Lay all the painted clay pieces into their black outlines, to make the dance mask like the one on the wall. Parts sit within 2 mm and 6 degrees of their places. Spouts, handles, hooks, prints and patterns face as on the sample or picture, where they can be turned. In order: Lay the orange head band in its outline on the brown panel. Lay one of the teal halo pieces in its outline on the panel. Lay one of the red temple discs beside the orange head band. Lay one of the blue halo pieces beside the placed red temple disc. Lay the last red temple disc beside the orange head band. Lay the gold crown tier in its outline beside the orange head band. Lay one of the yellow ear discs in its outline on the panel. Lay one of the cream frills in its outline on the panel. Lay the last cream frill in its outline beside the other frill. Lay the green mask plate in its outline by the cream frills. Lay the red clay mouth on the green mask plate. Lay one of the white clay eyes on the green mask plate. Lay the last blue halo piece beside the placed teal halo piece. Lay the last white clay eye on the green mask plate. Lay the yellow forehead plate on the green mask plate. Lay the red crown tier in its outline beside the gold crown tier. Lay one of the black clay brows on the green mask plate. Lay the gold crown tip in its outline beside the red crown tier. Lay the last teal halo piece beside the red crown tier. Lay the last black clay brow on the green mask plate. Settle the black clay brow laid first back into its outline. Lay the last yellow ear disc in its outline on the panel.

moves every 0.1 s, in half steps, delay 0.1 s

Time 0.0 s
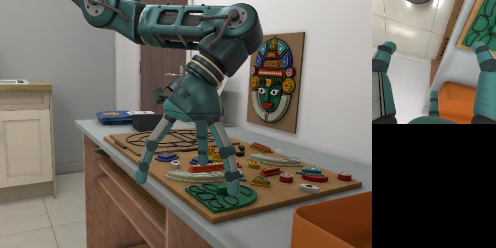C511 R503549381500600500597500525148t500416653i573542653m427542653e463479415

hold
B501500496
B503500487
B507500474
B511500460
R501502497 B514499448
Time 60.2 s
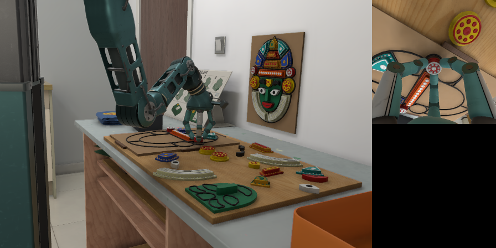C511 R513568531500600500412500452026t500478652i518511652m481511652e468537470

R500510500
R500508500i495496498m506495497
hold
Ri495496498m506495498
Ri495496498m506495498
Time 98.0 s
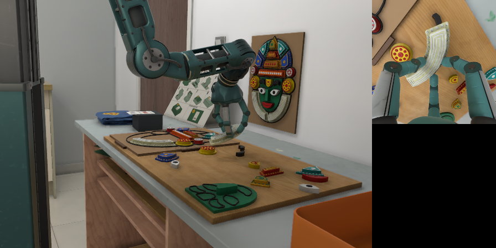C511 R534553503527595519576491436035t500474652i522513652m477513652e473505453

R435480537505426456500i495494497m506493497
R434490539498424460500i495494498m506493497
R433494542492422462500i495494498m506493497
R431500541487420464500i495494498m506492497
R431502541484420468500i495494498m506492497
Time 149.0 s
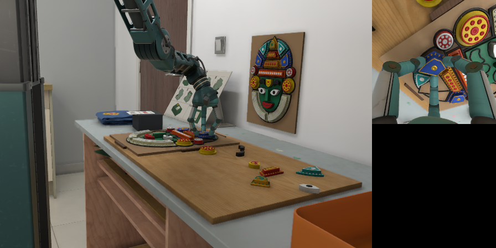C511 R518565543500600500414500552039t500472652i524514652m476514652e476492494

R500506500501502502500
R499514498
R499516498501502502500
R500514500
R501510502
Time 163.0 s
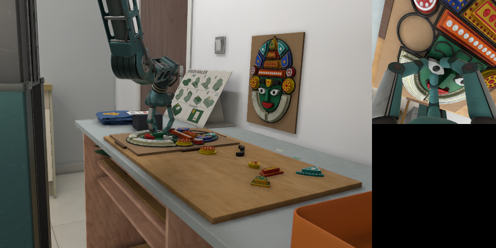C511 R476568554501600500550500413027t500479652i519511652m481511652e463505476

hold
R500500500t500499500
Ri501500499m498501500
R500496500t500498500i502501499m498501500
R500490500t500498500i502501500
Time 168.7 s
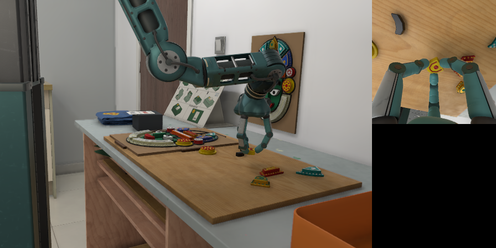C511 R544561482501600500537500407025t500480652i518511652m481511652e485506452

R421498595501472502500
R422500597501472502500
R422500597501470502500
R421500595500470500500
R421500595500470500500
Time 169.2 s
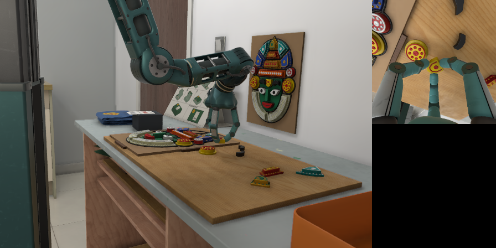C511 R524561507500600500560500420025t500480652i518511652m481511652e477507460

R421500595503472501500
R422500597503472501500
R422500597501474502500
R423500594501476502500
R428500590503478501500
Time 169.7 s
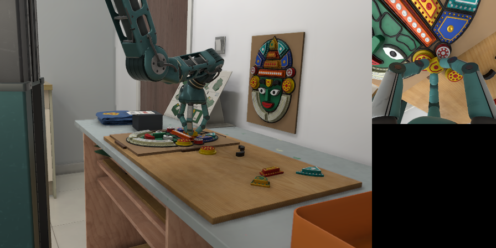C511 R505561530500600499577499436025t500480652i518511652m481511652e475505470

R439504576503482501500
R452508560501486502500
R468512538501492502500
R484510518502496499500
R494506507502498499500
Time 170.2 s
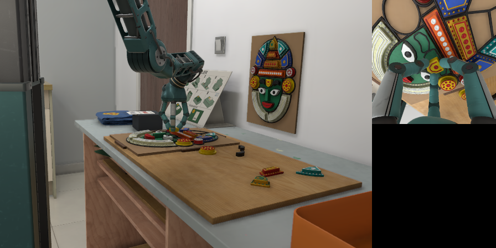C511 R490563549500600500585500448025t500480652i518511652m481511652e473501482

R498502501
hold
hold
Rm506495497
hold
R500508500
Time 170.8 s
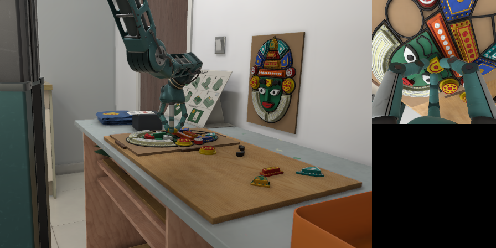C511 R490564549500600500586500449025t500480652i518511652m482511652e473501482

R500514500501498502500
R500516500
R500514500
R500510500m506495497
R500506500m506495497
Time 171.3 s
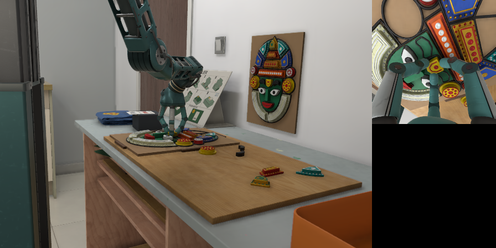C511 R489567549499600501586501449025t500480652i518511652m482511652e474500483

Rm506495497
Rm506495497
Rm506495497
Rm506495497
Rt500503499i496497498m504496498
Rt500501500i499499500m501499500
Rt500499500i501500500m499500500
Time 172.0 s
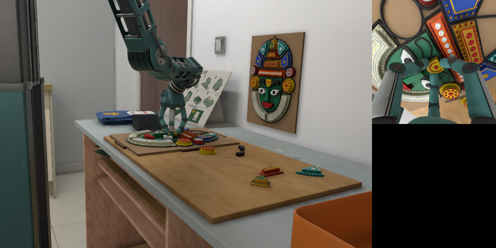C511 R490568549499600501586501449025t500480652i519511652m482511652e474500483

Rt500499500i501501500m499501500
Rt500498500i502501500m498501500
hold
hold
Ri500500499
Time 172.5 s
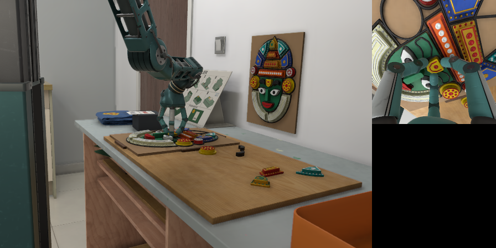C511 R490568549499600501586501449030t500477652i521512652m479512652e474500483

Rt500499500m498501500
hold
R500498500t500498500i501501501m497501500
R500492500i501501501m499501500
R500482500t500498500
R503470497
R508460488498502501500t500498500i501501500
R526470465498504501500m499500500
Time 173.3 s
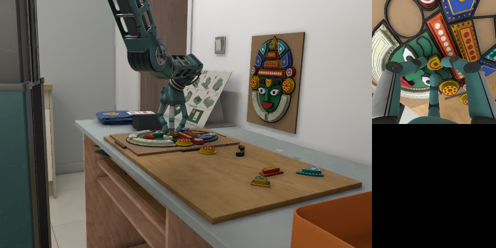C511 R490563549499600501586501449034t500475652i522512652m478513652e474501482

R549484437500506500500
R567496414500510500500
R575498402500512500500
R579500396499516498500
R581500395499518498500
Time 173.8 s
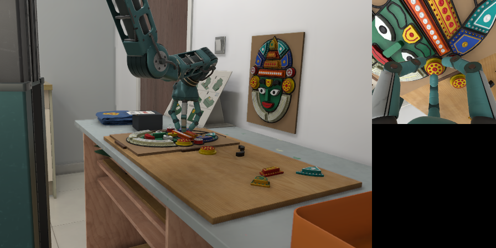C511 R505559529499600501582501442036t500474652i523513652m477513652e476506468

R583502394497518499500
R584500396498518501500
R583500394498520501500
R583500394499520498500
R583500394499520498500
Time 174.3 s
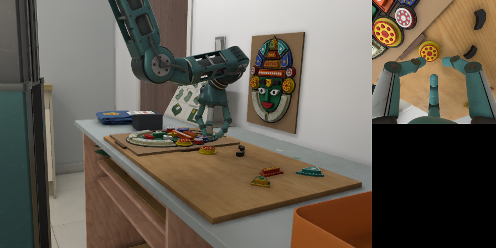C511 R527560501499600501570501429036t500474652i523513652m477513652e482506457

R583500394497520499500
R581500395497520499500
R581502395497518499500
R580506398500516500500
R575510406500514500500
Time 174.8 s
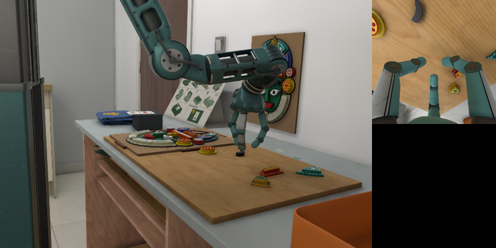C511 R548560474500600501557501418036t500474652i523513652m477513652e495501448

R555522430497510499500
R536530456
R516528478499502498500
R508518492
R500510500
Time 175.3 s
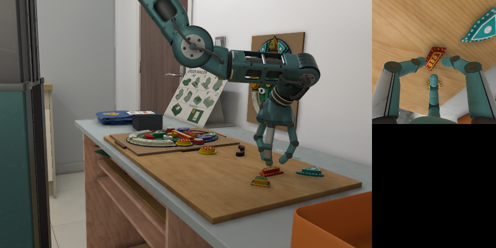C511 R559566460500600501552501414036t500474652i523513652m477513652e504496444

R500504500
hold
hold
R498508501
R498516501498500501500
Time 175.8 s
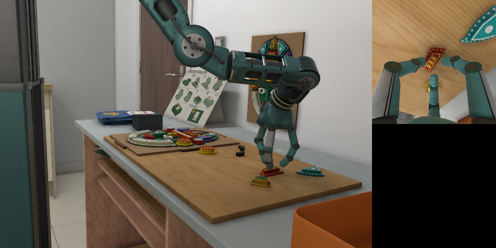C511 R559567460500600501552501414036t500474652i523513652m477513652e504496444

R500518500
R503516501t500503500i498499500m502499500
R500512500t500505500i496498500m507496500
R500506500t500505500m508495500
Rt500505500i496498500m504498500
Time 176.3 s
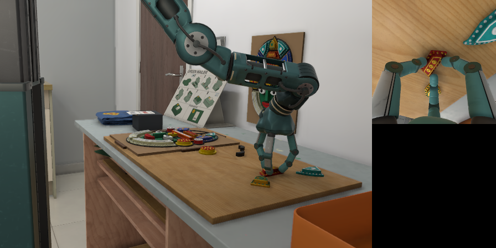C511 R559571460500600500552500414030t500477652i521512652m480511652e505495444

Rt500501500i496498500m504498500
Ri496498500m499500500
Rt500503499i498499499m502499499
Rt500507497i495497497m506496497
Rt500508497i494497497m508495496
hold
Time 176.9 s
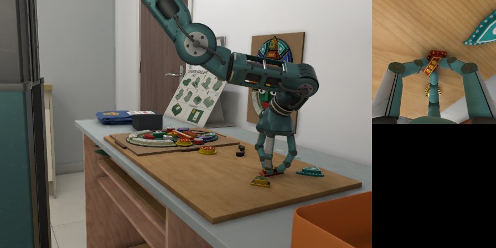C511 R559571460500600500552500414023t500479652i517510652m484509652e505495444

Rm506496497
Rt500506498
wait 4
R500496500
R500488500
R498476501
R499464503501496497500
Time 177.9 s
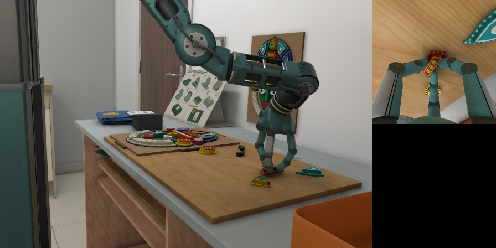C511 R559569460500600500552500414023t500479653i517510652m484509652e504495444

R496462511500486491500m505495498
R492468517502478484500m505495498
R488474518503476472500i496497498m505495498
R486478519504476463500i496497498m505495497
R483480521503472453500i496497498m505495497
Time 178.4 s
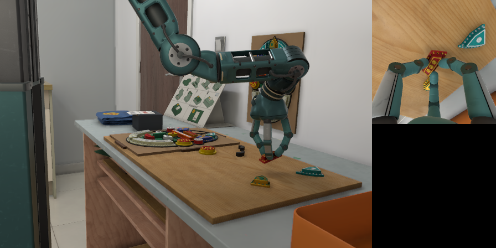C511 R557560464519598503565490424023t500479653i517510652m484509652e492503445

R483480525502466445500i496497498m505495497
R477484538494450450500i496497498m505495497
R475488552484434459500i496496498m505495497
R473496564476424469500i496496498m505495497
R472500567468420477500i496496498m504495497
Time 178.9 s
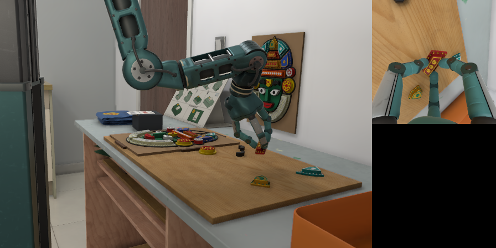C511 R552556475551584516583456465023t500479653i517510652m484509652e473510448

R472500567466420482500i496496498m504495497
R472500567465420485500i496496498m504495497
R470500567464420483500t500507497i496496498m504495498
R470500567464420483500i496496498m504495498
R470500567464420483500i496496498m504495498
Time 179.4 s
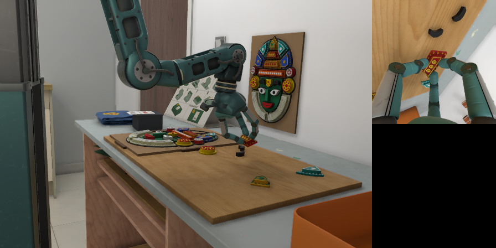C511 R544557493550583526571444542023t500479652i517510652m484509652e471510454

R471500569465420480500i497496498m505494497
R471500569465420480500i497496498m505494497
R470498567466420482500i497496498m505494497
R470498567465420485500i497496498m505494497
R472500567462420488500i497496499m505494498
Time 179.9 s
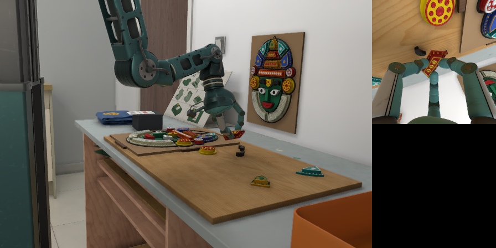C511 R536557511541585533511459591023t500479652i517510652m484509652e469509461

R475502568461422495500i497496499m504494498
R475504568460422502500i497496499m504494498
R476506565456424510500i496496498m504494497
R476508561456426515500i496496498m504494498
R478508560459426516500i496496498m504494498
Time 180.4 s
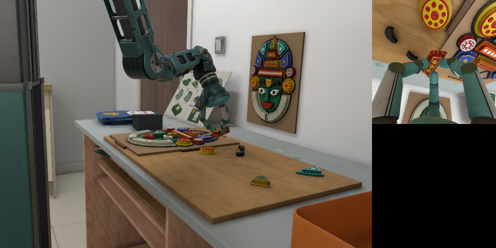C511 R529558528517597520446493584023t500479652i517510652m484509652e474503476

R476510561463424516500i497496498m504494498
R474508566471420515500i497496498m505494497
R472506567481416511500i497496498m505494497
R470504567489412505500i497496498m504494497
R469502568496412502500i497496498m504494497
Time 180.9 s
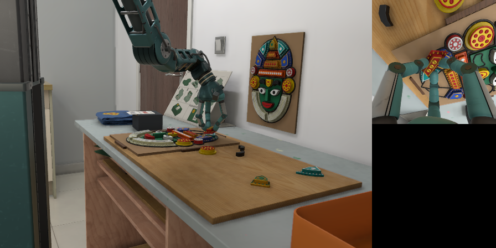C511 R522561545500600501403500526023t500479652i517510652m484509652e475495490

R469502568500414500500i497496498m504494497
R470506567500418500500i497496498m504494497
R476512556502428499500i497496498m504494497
R482516545503444501500i497496498m504494497
R490518526503466501500i497496498m504494497
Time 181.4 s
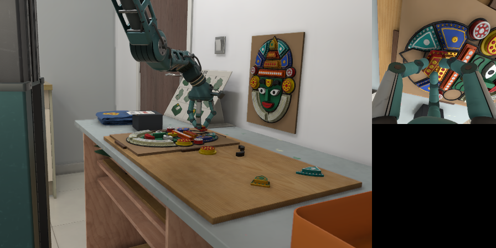C511 R515562560500600500407500463023t500479652i517510652m484509652e473494493

R495514513502484499500i497496499m504494498
R496510502i497496499m504494498
Ri497496499m504494498
R499500498501500502500i497496498m504494497
Ri497496498m504494498
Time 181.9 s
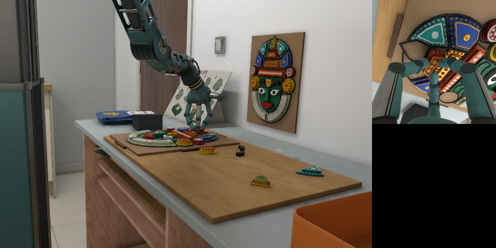C511 R514565562500600500412500452023t500479652i517510652m484509652e474493494

R502500499500500500500i497496498m504494498
Ri497496498m504494497
Ri497496498m504494497
R500500500i497496498m504494497
R498506501i497496498m504494497
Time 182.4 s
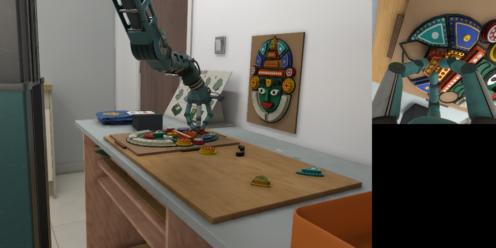C511 R514565562500600500412500452023t500479652i517510652m484509652e474493494

R498514501501500502500i497496498m504494497
R500516500i497496498m504494497
R500514500i497496499m504494498
R500510500i497496498m504494498
R500506500502498499500i497496498m504494498
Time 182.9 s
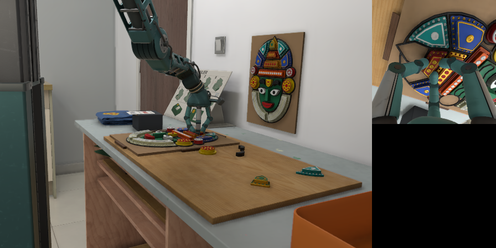C511 R514569563499600501412500452023t500479652i517510652m484509652e474492495

Ri497496498m504494497
Ri498496498m504494497
Ri498496498m504494497
Ri498496499m504494498
Ri498496499m504494498
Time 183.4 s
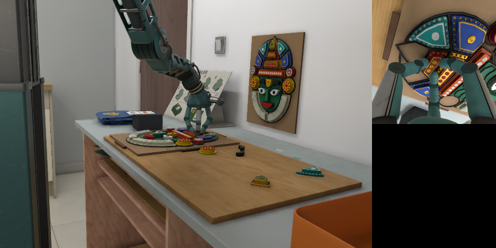C511 R514569563499600501413500451023t500479652i517510652m484509652e474492495

Ri498496499m504494498
Rt500503499i499498499m502497499
Rt500499500i500500499m500500499
Ri501501500m499500500
Rt500499500i502501500m499501500
Rt500498500i502501500m498501500
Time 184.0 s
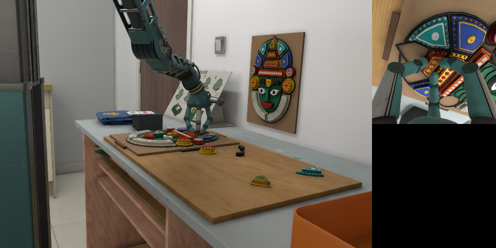C511 R514569562499600501413500451026t500477653i518511652m483510652e474492495

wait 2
Rm498501500
hold
Ri501500501
hold
R502498499m499501500
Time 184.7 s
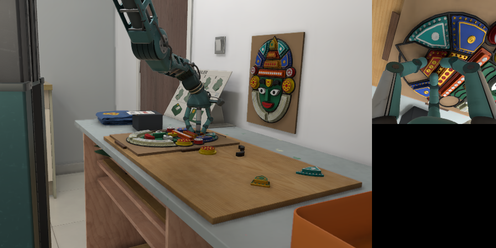C511 R514569562499600501413500451030t500476653i520511652m480512652e474492495

R502496499t500499499i502501500m498501500
R502492499t500499500i502501500
R500482500
R500470500t500499500
R506464489500502500500t500501500
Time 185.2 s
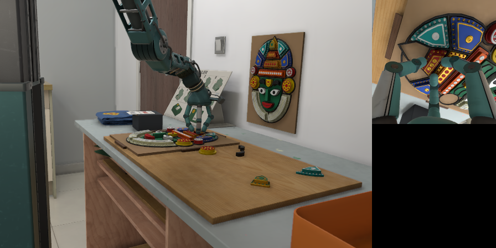C511 R514565562499600501413500451033t500475653i522512652m478513652e474493494

R516466467498504501500t500504498i495497498m505497498
R532476438498508501500t500502500i499499500m501499500
R549488411498512501500t500501500
R560496391499516498500t500503499i496498499m503498499
R561498384499518498500t500499500i501500500m499500500
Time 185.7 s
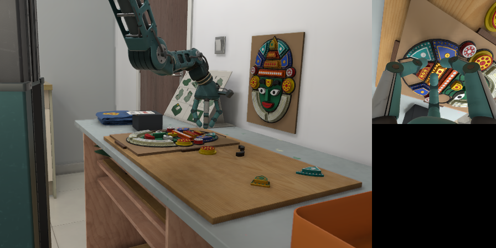C511 R524560545500600501409500459029t500477652i520511652m480511652e474501480

R561500384498518501500t500503499i496498499m504498499
R563500383498520501500t500500501i501501501m499500501
R564502385497522499500t500501500i499499500m501499500
R561506389497522499500t500503499i495497498m505497498
R552514403499520498500t500501500i499500500m501500500
